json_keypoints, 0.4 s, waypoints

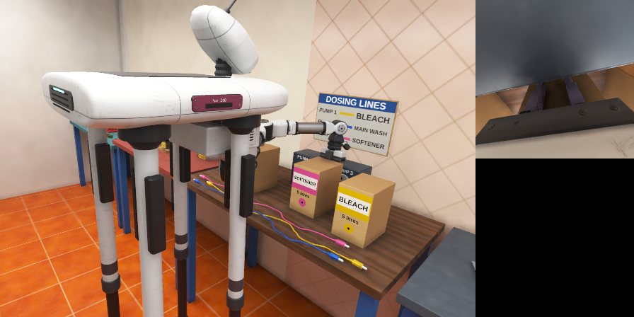R 833 -16 149, -10 0 -99, 0 -100 0, 38. Base. Camera -403 -700 624, 65 70 -30, 74 -67 5
{"arm": {"points": [845.1, -16.3, 268.4, 832.9, 12.8, 149.0, 832.6, -45.6, 149.0]}, "base": [0.0, 0.0, 0.000]}

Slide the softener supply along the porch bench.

{"arm": {"points": [815.1, -10.2, 267.6, 801.4, 19.1, 148.4, 800.8, -39.3, 148.5]}, "base": [0.3, 0.0, 0.000]}
